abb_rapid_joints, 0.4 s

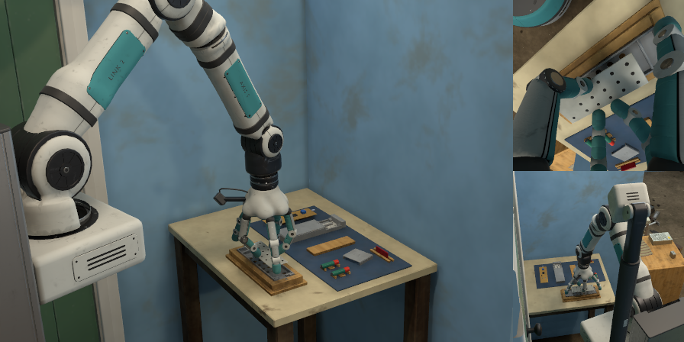R joints -1 41 110 0 28 16, 553 10 54, 0 0 -100, 97 -25 0, 33, tips 0 -25 145, 92 -30 145, 13 20 145, -14 20 145, -89 -29 145. Torso joints 740. Camera -486 -1097 828, 63 69 -36, 72 -69 -4
MoveAbsJ [-1.2,41.3,110.0,-0.3,28.4,16.1], vmax, fine, tool0;
g_MoveTo 32.7;
Set_thumb [0.0,-24.6,145.0];
Set_index [91.6,-29.8,144.6];
Set_middle [13.4,20.1,144.9];
Set_ring [-14.0,19.9,145.2];
Set_little [-88.9,-28.7,144.7];
Set_torso [740.1];

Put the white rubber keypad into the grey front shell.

MoveAbsJ [-1.1,43.6,108.8,0.1,27.6,14.8], vmax, fine, tool0;
g_MoveTo 17.9;
Set_thumb [0.0,-20.5,143.7];
Set_index [91.7,-30.3,144.5];
Set_middle [11.8,17.1,143.5];
Set_ring [-12.1,16.2,143.5];
Set_little [-89.0,-28.8,144.6];
